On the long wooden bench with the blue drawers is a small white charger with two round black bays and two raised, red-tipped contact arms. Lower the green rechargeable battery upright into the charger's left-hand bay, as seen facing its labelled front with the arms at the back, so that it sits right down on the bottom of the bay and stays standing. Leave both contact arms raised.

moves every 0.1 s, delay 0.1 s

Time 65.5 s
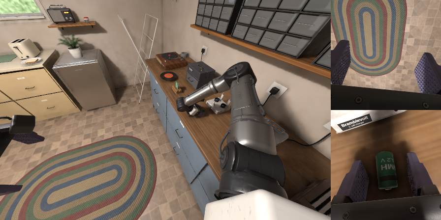C546 R564644388583553520523500403056e581562363 L421565272509599513523511403094e422535186

R500500500500500500460
R500500500500500500460
R500500500500500500467
hold
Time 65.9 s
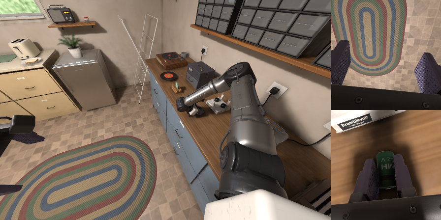C546 R564644388583553520523500403025e581562363 L421565272509599513523511403094e422535186

hold
R500496500
R500490500
R500480501500499501500
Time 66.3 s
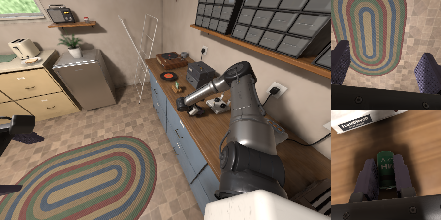C546 R564643388583553520523500403024e581561363 L421565272509599513523511403094e422535186

R500468501499499502500
R499466502497497505500
R498476503495494509500
R497488504494492513500
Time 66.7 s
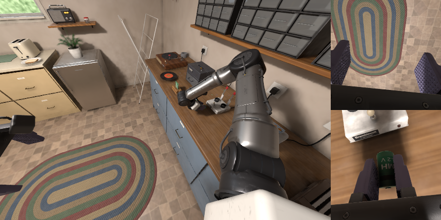C546 R564631389579558521526499404024e581549360 L421565272509599513523511403094e422535186

R497496505493491515500
R497499505493491515500
R496501505492491515500
R496501504493491515500
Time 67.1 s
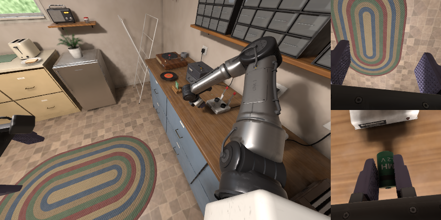C546 R562629390562575523539496408024e585537355 L421565272509599513523511403094e422535186

R496500504493491516500
R497499504493490516500
R496500504492490515500
R496500503492491515500
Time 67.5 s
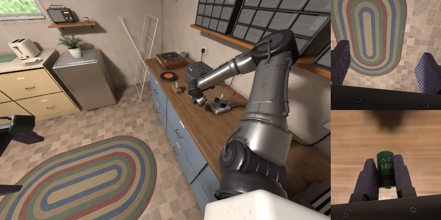C546 R561630392541589521552496415024e590532351 L421565272509599513523511403094e422535186

R496500503492491515500
R497500504492491514500
R496501503490491513500
R496500503489491512500
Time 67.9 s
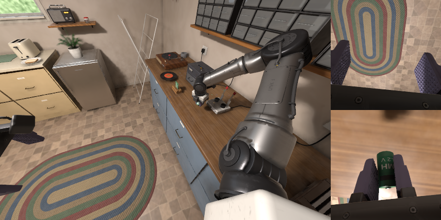C546 R559630393519597513563498423024e596531347 L421565272509599513523511403094e422535186

R497501502488491512500
R497501502487490511500
R497502502486490511500
R497501502487490510500
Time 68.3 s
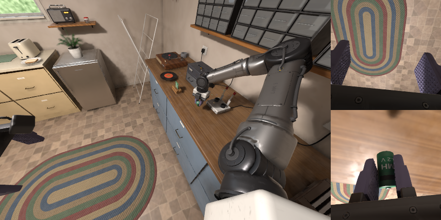C546 R557630394502600497574496433024e601536346 L421565272509599513523511403094e422535186

R497501501487491510500
R497500501487491510500
R498501502486491510500
R498501502487490510500
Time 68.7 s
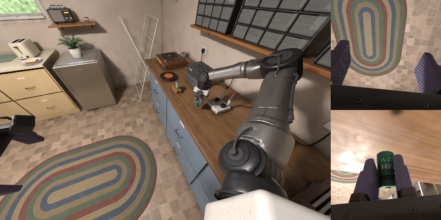C546 R556631395489597477583496444024e603544348 L421565272509599513523511403094e422535186

R498501501487490510500
R497505501488491510500
R498512501489493509500
R499519501492495506500
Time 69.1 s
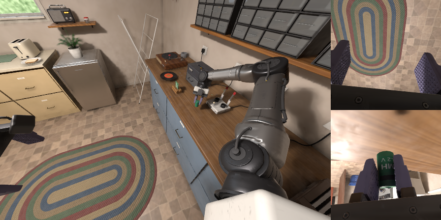C546 R555632396480588458590499456024e601552352 L421565272509599513523511403094e422535186

R500523501496497503500
R500523500
R500520500
R500513500
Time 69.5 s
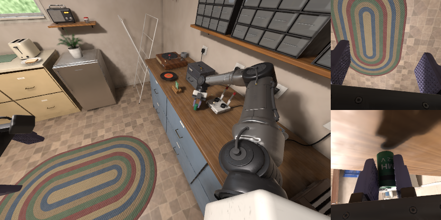C546 R555641396478585452591500459024e597559356 L421565272509599513523511403094e422535186

hold
R500504500
hold
hold
R500504500500500499532
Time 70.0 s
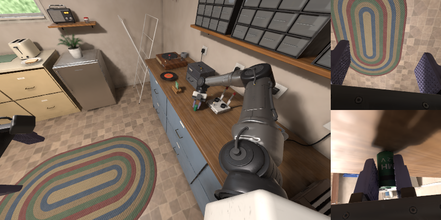C546 R555643396478585451591500459024e596560356 L421565272509599513523511403094e422535186

hold
hold
hold
hold
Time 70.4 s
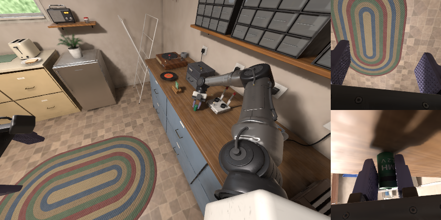C546 R555643396479584451591500460031e596560356 L421565272509599513523511403094e422535186

R500500500
hold
hold
R500500500502500499500
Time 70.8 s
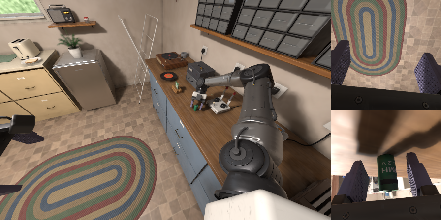C546 R555644396479585451591500459056e596561357 L421565272509599513523511403094e422535186

R500500500505500498500
R500500500509500496500
R500499500514500494500
R501499501517500493500
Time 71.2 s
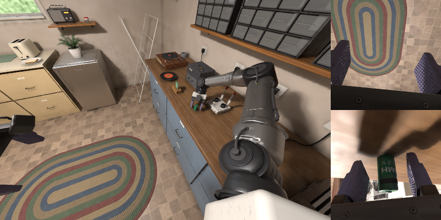C546 R555644396482590459591500459056e597558355 L421565272509599513523511403094e422535186

R501499501517500492500
R500499501517500492500
R500498501518500492500
R501498501518500492500
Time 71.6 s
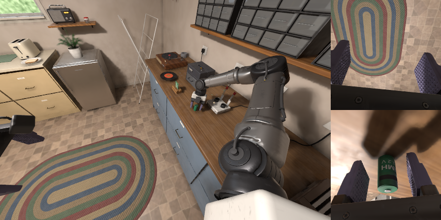C546 R555643396493598483591500459056e600551352 L421565272509599513523511403094e422535186

R501498501517500492500
R500498501517500492500
R500498500517500492500
R500497500517500492500
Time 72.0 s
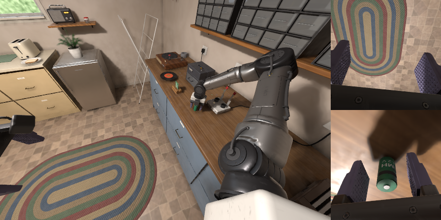C546 R556642397504600509591500459056e600544350 L421565272509599513523511403094e422535186

R500497501517500492500
R500497501518500492500
R500497501518500492500
R501496501518500492500
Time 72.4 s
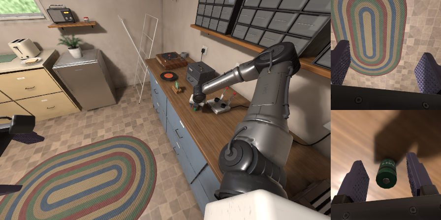C546 R555641397515593533591500460056e597540350 L421565272509599513523511403094e422535186

R501496501517500492500
R500496500515500493500
R499497500512500495500
R500498501508500497500
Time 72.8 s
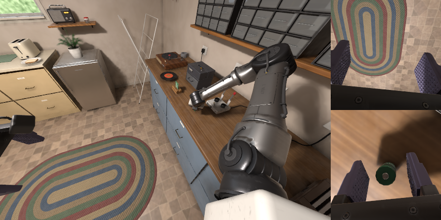C546 R556639397524581553591500460056e596541351 L421565272509599513523511403094e422535186

hold
R500500500501500499500
R500500500
hold
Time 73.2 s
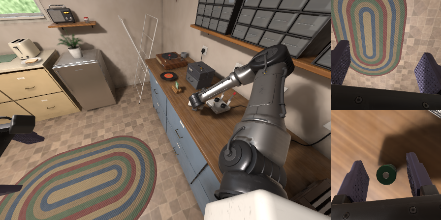C546 R556639397525578558592500460056e596542352 L421565272509599513523511403094e422535186

R500500500500500500460
R500500500500500500460
R500500500500500500460
R500500500500500500460
R500500500500500500460
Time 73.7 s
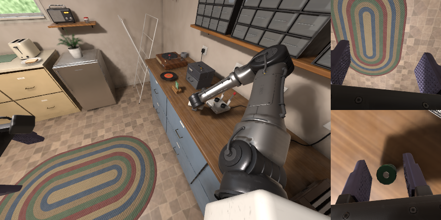C546 R556639397525578558592500460043e596543352 L421565272509599513523511403094e422535186

R500500500500500500466
hold
hold
R501498500
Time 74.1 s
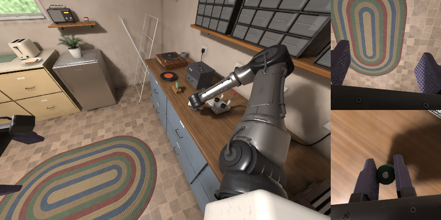C546 R556639397525578558592500460024e596543352 L421565272509599513523511403094e422535186

R503493501500501500500
R508483502500502500500
R513471504500503500500
R521465506500506500500
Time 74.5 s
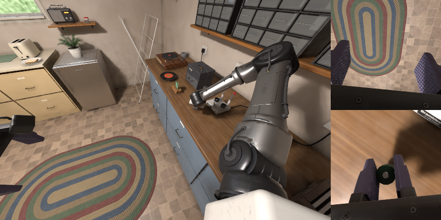C546 R558635397527578557591500458024e596540351 L421565272509599513523511403094e422535186

R530465508500511500500
R537472510500515500500e509479481
R539481510500517500500e508487486
R539490510500518500500
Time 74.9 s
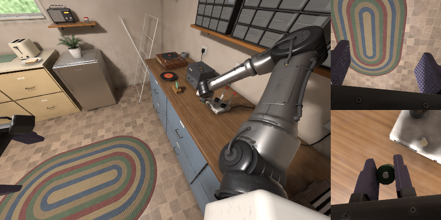C546 R571622401535578552582500443024e600529343 L421565272509599513523511403094e422535186

R538494510500518500500
R537498511500517500500
R536502513500515500500
R530506513500511500500
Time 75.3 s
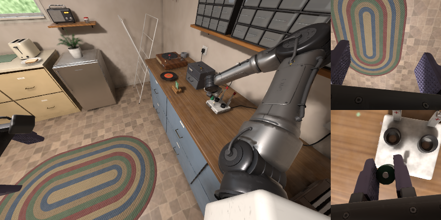C546 R586620406547578542566500425024e601527340 L421565272509599513523511403094e422535186

R521506510500507499500
R511504505
R504502502500501500500
hold
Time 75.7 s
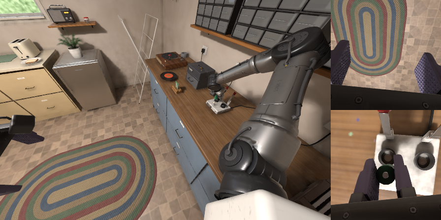C546 R594622409551578537559500419024e601529342 L421565272509599513523511403094e422535186

hold
R504500504
R508501507
R510503508
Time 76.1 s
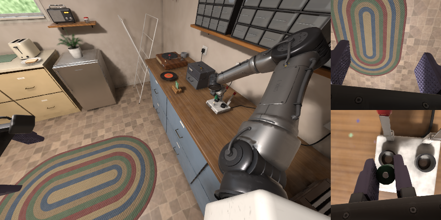C546 R595622410551578537559500419024e601529342 L421565272509599513523511403094e422535186

R509504507
R507505506
R504505504
R502505501
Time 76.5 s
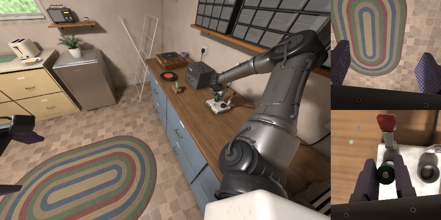C546 R598624413551578537559500419024e601531343 L421565272509599513523511403094e422535186

R501505500
R500508500
R500510500
R500510500
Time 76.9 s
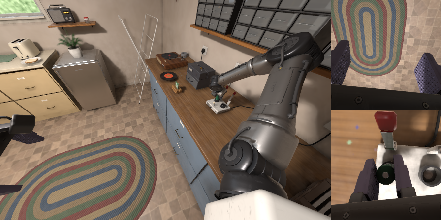C546 R599627413551578537559500419024e601532344 L421565272509599513523511403094e422535186

R500508500
R500506500
R500504500
R500502500
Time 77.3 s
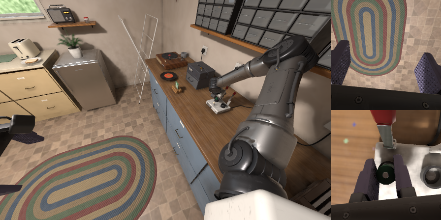C546 R599630413551578537559500419024e600534346 L421565272509599513523511403094e422535186

hold
hold
R500501500500500500523
hold
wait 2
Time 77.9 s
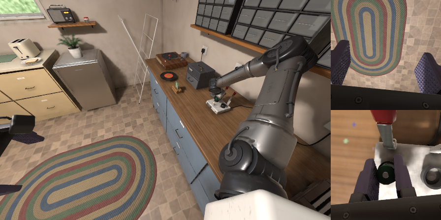C546 R599630413551578537559500419025e600535346 L421565272509599513523511403094e422535186

hold
hold
hold
hold
R499497499
